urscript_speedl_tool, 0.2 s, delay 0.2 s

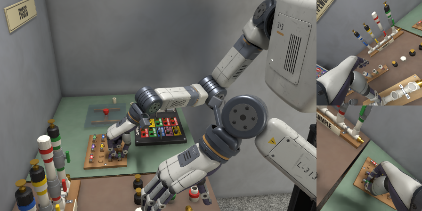R -133 603 808, 0 100 0, -99 0 -10, 0, tips 15 38 124, 16 58 125, 6 44 71, -10 40 62, -21 39 56. L 38 426 416, 0 100 -1, 99 0 12, 96, tips 15 12 123, 21 -106 124, 4 -106 125, -13 -107 122, -28 -104 102. Base. Camera 629, 0 46 89, 100 0 0

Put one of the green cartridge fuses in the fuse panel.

speedl(in_tool([-0.113, -0.097, -0.070, 0.00, 0.00, 0.00]), a=5) # right
rq_move(255) # right
set_thumb([0.000, 0.000, 0.000]) # right
set_index([0.000, 0.000, 0.000]) # right
set_middle([0.000, 0.000, -0.005]) # right
set_ring([-0.002, 0.005, -0.006]) # right
set_little([-0.004, -0.005, -0.005]) # right
speedl(in_tool([0.000, 0.000, 0.000, 0.00, 0.00, 0.00]), a=5) # left
rq_move(0) # left
set_thumb([0.000, 0.000, 0.000]) # left
set_index([0.000, 0.000, 0.000]) # left
set_middle([0.000, 0.000, 0.000]) # left
set_ring([0.000, 0.000, 0.000]) # left
set_little([0.000, 0.000, 0.000]) # left
set_base([0.000, 0.000, 0.00])
